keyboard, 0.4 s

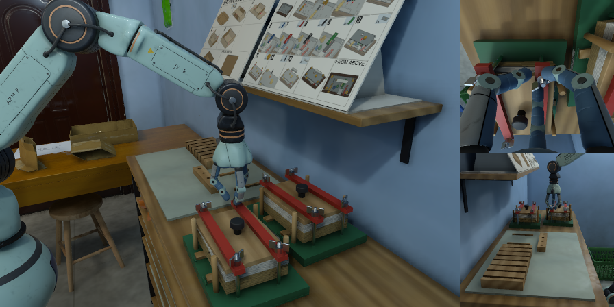R -6 388 737, -1 100 -1, 99 1 -16, 19, tips 0 -17 146, 15 7 146, -16 11 147. Base. Camera 513, -1 35 94, 100 4 0

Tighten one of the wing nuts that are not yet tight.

> w3 e20 x2 index -1 2 1 middle 2 -2 -1
